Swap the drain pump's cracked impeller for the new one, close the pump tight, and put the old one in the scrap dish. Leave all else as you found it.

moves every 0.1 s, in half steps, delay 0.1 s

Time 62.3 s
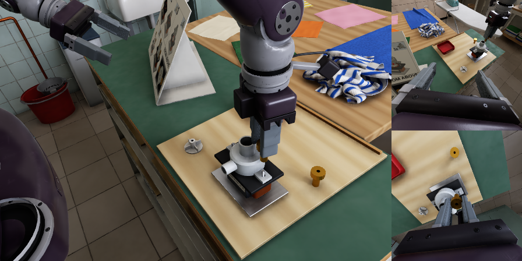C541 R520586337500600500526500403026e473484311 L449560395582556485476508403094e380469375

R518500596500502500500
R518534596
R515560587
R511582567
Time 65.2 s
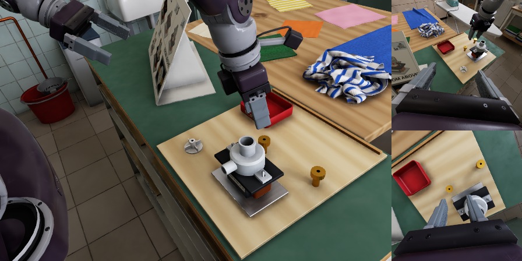C541 R520588357525597504520499402046e468487322 L449560396582556485476508403094e380469375

R472470456506504464500
R470476456507504466500
R468482457507504466500e435504450 Le500500502
R471490458507506466500e439514451 Le501498504
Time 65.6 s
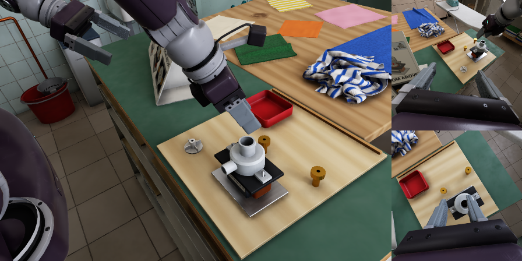C541 R514582348549587507516499401046e454481312 L449560396581556485476508403094e380469375

R479500469506504475500
R491510485e486514488
R499512496e505504505
R502510500e508500509
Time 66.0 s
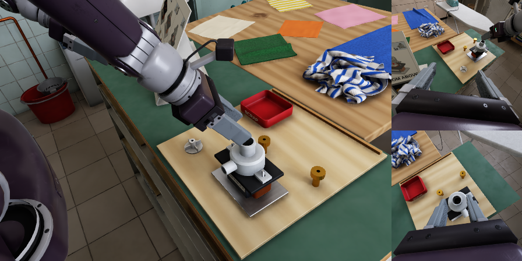C541 R510582343562578509514500401046e445484305 L449560395582556485476508403094e380469375

R500504500500500500500e505500505
R498500498
hold
hold
